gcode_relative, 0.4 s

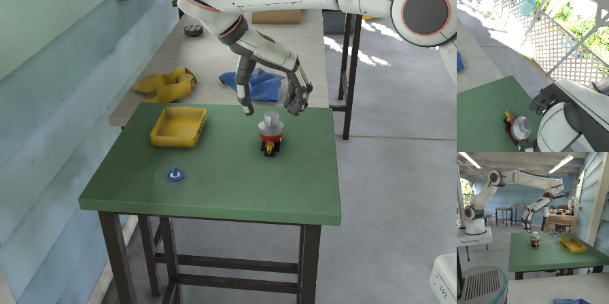R 417 -469 966, -1 1 -100, -100 -10 1, 72, tips 21 20 176, 30 113 178, 6 113 178, -18 114 173, -39 117 155. Camera 602 472 1458, -8 -84 -54, -99 12 -4

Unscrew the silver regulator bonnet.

G91 G1 X-3.4 Y0.8 Z-21.8 A0.0 B0.0 C0.0 S65.5
M100 (thumb) 0.1 4.1 0.0
M100 (index) 0.0 -4.0 0.3
M100 (middle) 0.0 -3.6 -0.5
M100 (ring) 0.0 -3.8 0.0
M100 (little) 0.1 -3.7 -0.4
